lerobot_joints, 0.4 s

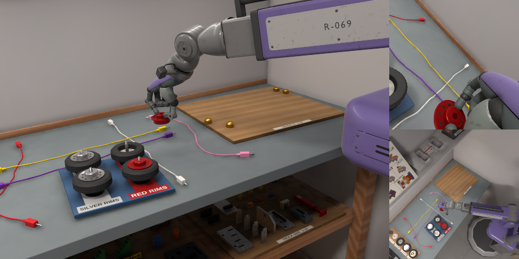R joints -21 80 52 -10 -44 16, 646 224 100, 0 -1 -100, 99 17 0, 8, tips 18 28 104, 18 67 105, 7 33 79, -8 30 71, -18 31 63. Torso joints 714. Base. Camera -196 693 447, 77 -52 -37, -57 -82 -3
{"j1.pos": -21.3, "j2.pos": 80.0, "j3.pos": 52.4, "j4.pos": -10.1, "j5.pos": -44.3, "j6.pos": 16.4, "grip.pos": 8, "thumb_x.pos": 17.6, "thumb_y.pos": 27.5, "thumb_z.pos": 104.1, "index_x.pos": 18.3, "index_y.pos": 66.9, "index_z.pos": 105.1, "middle_x.pos": 6.7, "middle_y.pos": 33.3, "middle_z.pos": 78.5, "ring_x.pos": -8.3, "ring_y.pos": 29.9, "ring_z.pos": 70.8, "little_x.pos": -17.6, "little_y.pos": 31.3, "little_z.pos": 63.1, "t1.pos": 713.6, "forward.pos": 0.0, "left.pos": 0.0, "turn_left.pos": 0.0}

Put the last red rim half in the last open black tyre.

{"j1.pos": -30.2, "j2.pos": 80.6, "j3.pos": 80.9, "j4.pos": -14.2, "j5.pos": -45.8, "j6.pos": 24.2, "grip.pos": 5, "thumb_x.pos": 17.3, "thumb_y.pos": 29.0, "thumb_z.pos": 103.1, "index_x.pos": 18.8, "index_y.pos": 63.3, "index_z.pos": 103.6, "middle_x.pos": 6.7, "middle_y.pos": 33.2, "middle_z.pos": 78.4, "ring_x.pos": -8.4, "ring_y.pos": 29.9, "ring_z.pos": 69.4, "little_x.pos": -17.2, "little_y.pos": 31.4, "little_z.pos": 63.7, "t1.pos": 713.6, "forward.pos": 0.0, "left.pos": 0.0, "turn_left.pos": 0.0}
